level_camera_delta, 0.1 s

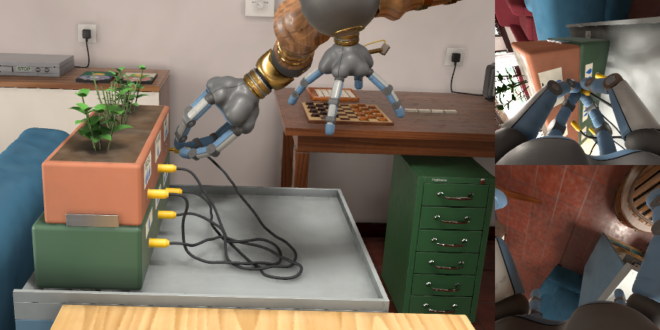R 257 353 1623, 9 97 21, -37 23 -90, 195, tips 0 -136 159, 137 0 162, 0 138 162, -139 0 162. L -120 361 1301, -76 65 -2, 44 54 72, 8, tips 0 21 178, 7 3 177, -4 -7 176, -20 -1 178. Camera 510, 1 30 96, 100 -3 0

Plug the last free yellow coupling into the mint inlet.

R500500500t500500500i501500499m500500500r500500500 L496500500500500500492t500493496i492497495m504506497r509505495
